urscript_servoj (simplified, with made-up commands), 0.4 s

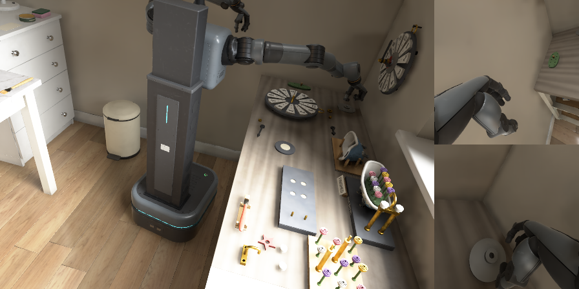R joints 59 91 -89 62 82 -38 51, 537 -760 817, -1 -1 -100, 61 -79 0, 26, tips 17 17 108, 27 75 109, 6 44 75, -13 40 67. L joints 109 55 -83 117 80 -64 67, 538 -51 1032, 1 -1 -100, -91 42 -1, 41, tips 17 -18 124, 26 -76 124, 6 -75 125, -13 -40 66. Torso joints 529. Base. Camera -1168 -542 1530, 77 23 -60, 38 -91 15
right: servoj([1.0376, 1.5845, -1.5540, 1.0904, 1.4397, -0.6575, 0.8962])
right: rq_move(187)
right: set_thumb([0.017, 0.017, 0.108])
right: set_index([0.027, 0.075, 0.109])
right: set_middle([0.006, 0.044, 0.075])
right: set_ring([-0.013, 0.040, 0.067])
left: servoj([1.9064, 0.9637, -1.4549, 2.0365, 1.4034, -1.1141, 1.1679])
left: rq_move(146)
left: set_thumb([0.017, -0.018, 0.124])
left: set_index([0.026, -0.076, 0.124])
left: set_middle([0.006, -0.075, 0.125])
left: set_ring([-0.013, -0.040, 0.066])
set_torso([0.529])
set_base([0.000, 0.000, 0.0000])

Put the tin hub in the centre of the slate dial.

right: servoj([0.9620, 1.4651, -1.5607, 0.9868, 1.4174, -0.5787, 0.9425])
right: set_index([0.026, 0.076, 0.109])
left: servoj([1.9066, 0.9648, -1.4546, 2.0382, 1.4031, -1.1143, 1.1686])
left: set_thumb([0.017, -0.017, 0.124])
left: set_index([0.026, -0.075, 0.124])
